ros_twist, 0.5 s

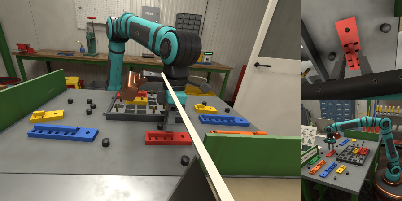R 812 54 63, 0 0 -100, 94 -35 0, 29. Camera 1130 -166 303, -83 40 -39, 40 91 7

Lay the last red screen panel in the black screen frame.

twist: {linear: {x: 0.000, y: 0.000, z: -0.025}, angular: {x: 0.00, y: 0.00, z: 0.00}}
gripper: {position: 0.029}
